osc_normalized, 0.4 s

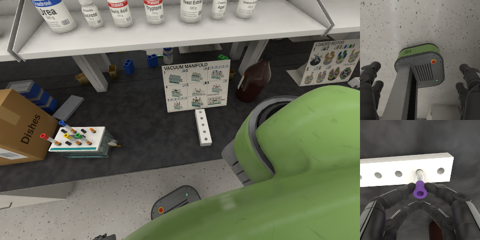R 158 -800 1002, 25 -9 -96, 34 94 0, 11, tips 19 -13 146, 18 14 146, -18 5 146, -18 -7 146. L 97 435 695, -7 -28 -96, 97 -26 0, 126, tips 18 74 147, 18 -74 147, -18 -74 147, -18 74 147. Base. Head -28 58. Camera 92 -34 1679, 47 -25 -85, -47 -88 0

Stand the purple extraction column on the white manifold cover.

[0.003, -0.001, 0.096, 0.000, 0.000, 0.000, 1.00, 0.000, 0.015, -0.007, 0.000, -0.020, -0.009, 0.000, -0.019, -0.009, 0.000, 0.021, -0.012, 0.000, 0.000, 0.000, 0.000, 0.000, 0.000, -1.00, 0.000, 0.000, 0.000, 0.000, 0.000, 0.000, 0.000, 0.000, 0.000, 0.000, 0.000, 0.000, 0.000, 0.000, 0.000, 0.000, 0.000]
